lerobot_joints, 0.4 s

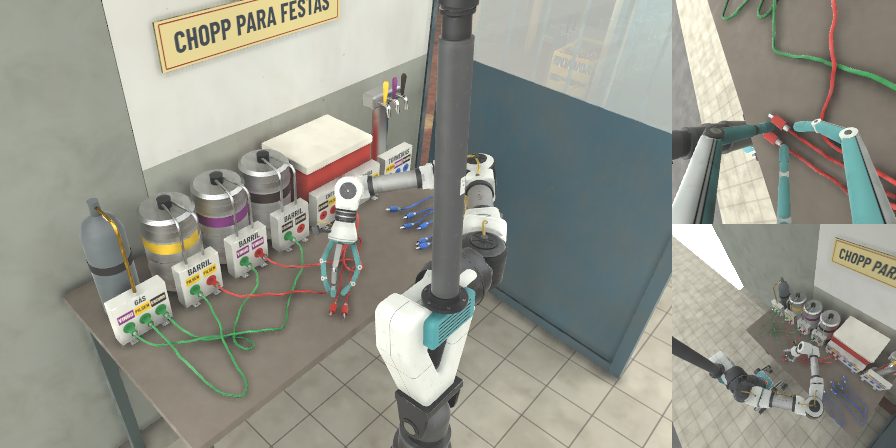R joints 95 60 -101 104 -63 73 -85, 434 -129 848, -27 44 -86, 45 -73 -51, 34, tips 0 -24 199, 20 12 199, -20 12 199. Torso joints 267. Base. Camera -387 685 1973, 56 -56 -61, -70 -71 1
{"j1.pos": 94.5, "j2.pos": 59.8, "j3.pos": -100.8, "j4.pos": 104.1, "j5.pos": -62.9, "j6.pos": 73.1, "j7.pos": -85.0, "grip.pos": 20, "thumb_x.pos": 0.0, "thumb_y.pos": -23.9, "thumb_z.pos": 199.4, "index_x.pos": 20.5, "index_y.pos": 11.8, "index_z.pos": 199.3, "middle_x.pos": -20.1, "middle_y.pos": 11.9, "middle_z.pos": 199.4, "t1.pos": 266.6, "forward.pos": 0.0, "left.pos": 0.0, "turn_left.pos": 0.0}

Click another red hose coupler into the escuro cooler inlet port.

{"j1.pos": 94.2, "j2.pos": 58.1, "j3.pos": -103.3, "j4.pos": 105.0, "j5.pos": -63.7, "j6.pos": 69.6, "j7.pos": -84.2, "grip.pos": 20, "thumb_x.pos": 0.0, "thumb_y.pos": -23.6, "thumb_z.pos": 199.5, "index_x.pos": 20.4, "index_y.pos": 11.6, "index_z.pos": 199.2, "middle_x.pos": -20.7, "middle_y.pos": 11.2, "middle_z.pos": 199.5, "t1.pos": 265.1, "forward.pos": 0.0, "left.pos": -0.1, "turn_left.pos": 0.0}
